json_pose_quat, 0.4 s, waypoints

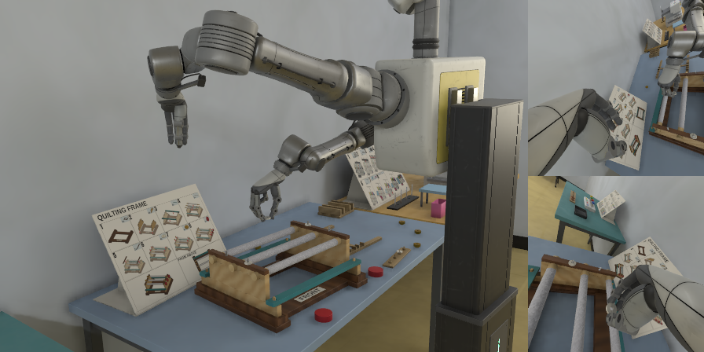R 516 128 250, -1 -1 -100, 51 86 -1, 12, tips 16 34 134, 26 64 136, 7 61 135, -11 46 60. L 534 429 530, 0 0 -100, -76 64 0, 28, tips 15 -28 134, 25 -73 135, 7 -73 135, -11 -73 131. Base. Camera -598 1245 739, 69 -69 -22, -71 -70 -3
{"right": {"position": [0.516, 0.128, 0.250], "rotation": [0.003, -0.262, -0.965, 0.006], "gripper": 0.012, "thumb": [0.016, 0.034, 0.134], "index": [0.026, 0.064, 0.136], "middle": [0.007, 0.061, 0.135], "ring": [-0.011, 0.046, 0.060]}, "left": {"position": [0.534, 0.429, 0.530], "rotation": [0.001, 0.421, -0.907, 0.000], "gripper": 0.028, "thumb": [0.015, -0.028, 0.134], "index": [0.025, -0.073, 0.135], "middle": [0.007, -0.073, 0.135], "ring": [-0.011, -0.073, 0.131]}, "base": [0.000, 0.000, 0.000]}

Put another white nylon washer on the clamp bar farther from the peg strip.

{"right": {"position": [0.536, 0.268, 0.225], "rotation": [0.000, -0.262, -0.965, 0.002], "gripper": 0.000, "thumb": [0.016, 0.044, 0.131], "index": [0.025, 0.057, 0.133], "middle": [0.007, 0.058, 0.134]}, "left": {"thumb": [0.015, -0.028, 0.135], "ring": [-0.011, -0.074, 0.131]}}
